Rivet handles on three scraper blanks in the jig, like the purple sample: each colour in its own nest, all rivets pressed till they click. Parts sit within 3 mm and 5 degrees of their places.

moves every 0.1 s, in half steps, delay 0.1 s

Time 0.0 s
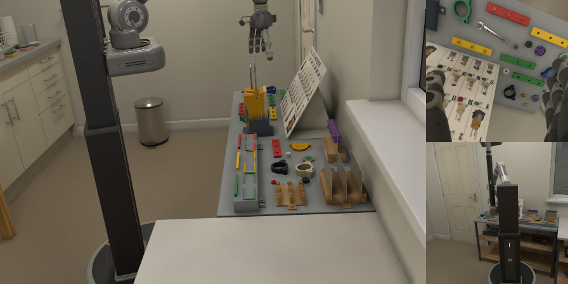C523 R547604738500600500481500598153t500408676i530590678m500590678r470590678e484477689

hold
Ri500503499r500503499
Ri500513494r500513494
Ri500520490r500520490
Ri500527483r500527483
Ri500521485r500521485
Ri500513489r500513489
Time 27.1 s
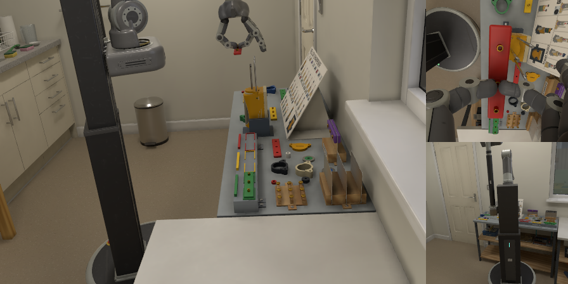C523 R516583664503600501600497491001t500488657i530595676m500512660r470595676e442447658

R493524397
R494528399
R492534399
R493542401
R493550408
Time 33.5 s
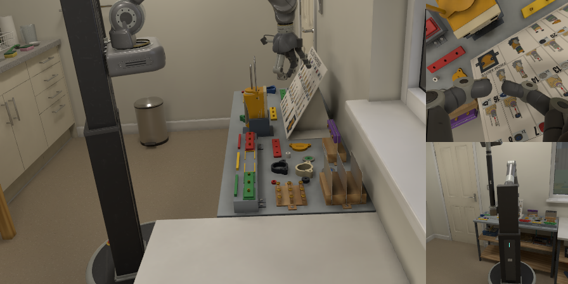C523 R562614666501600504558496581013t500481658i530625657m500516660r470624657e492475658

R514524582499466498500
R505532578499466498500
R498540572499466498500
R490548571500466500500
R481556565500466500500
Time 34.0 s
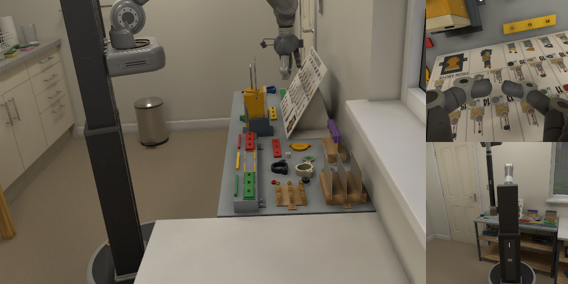C523 R565621686500600504532497595013t500481658i530625657m500517660r470624657e498483667

R476562561501466497500
R471566558501466497500e514534535
R468570557499466498500
R468572557499466498500
R471572552500468500500
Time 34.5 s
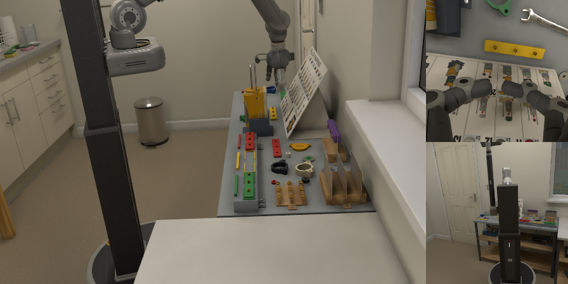C523 R558640705499600503495497600013t500481658i530625657m500517660r470624657e502494677

R478562541500476500500
R483546526499484498500
R492528513501492497500
hold
hold
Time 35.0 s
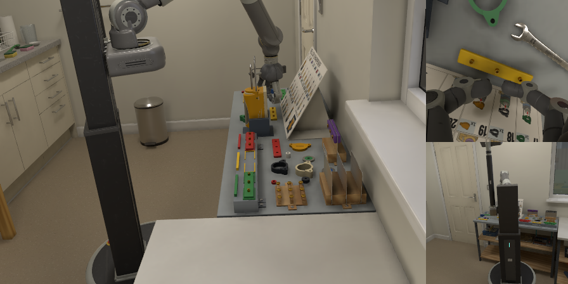C523 R552654715499600502475498597013t500481658i530625657m500517660r470624657e506504684

R500498500500500500500
hold
R500512500
R502532499
R502544499
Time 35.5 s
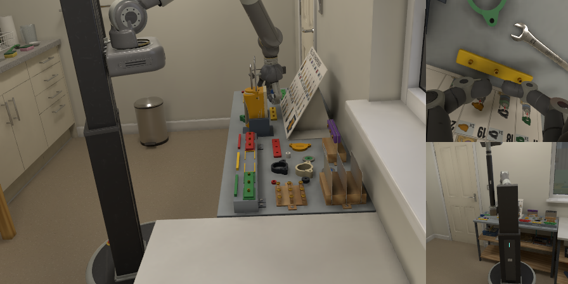C523 R552656715499600502475497597013t500481658i530625657m500517660r470624657e506505684

R502546499
R502538499
R500526500
R501514502
R500506500
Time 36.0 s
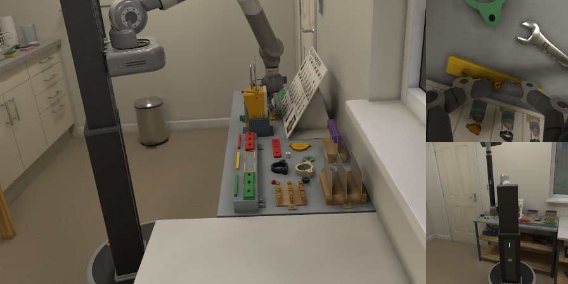C523 R553667715499600502475498597013t500481658i530625657m500517660r470624657e509514685

hold
hold
Rt500505501m500495500
hold
hold
Rt500503501m500501500
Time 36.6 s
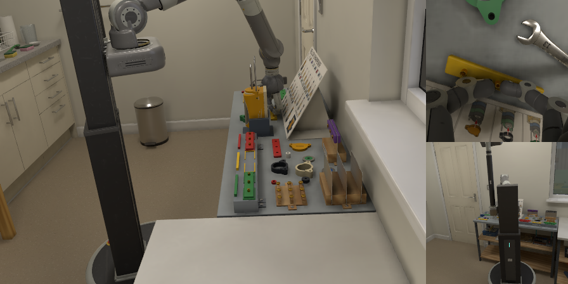C523 R553667715500600502475498597007t500484657i530625657m500514660r470624657e509514686

Rt500503501
R497504499t500501499i500499501m500493497r500499501
Rt500508494i500495504m500479488r500494505
Rt500515489i500493506m500469479r500493506
R499498498t500518487i500493506m500469477r500492506
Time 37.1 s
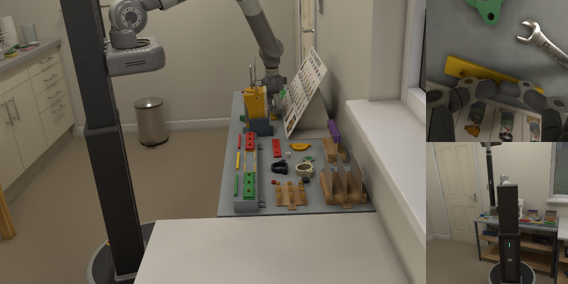C523 R553667716500600502475498597002t500487657i530622659m500512659r470621660e509514686

R499492498t500519487i500492506m500469477r500492506
R497480499t500520486i500492506m500468476r500492506
R498464501i500492506r500492505
R490460508i500492505r500492505
R470470518i500492505r500492505
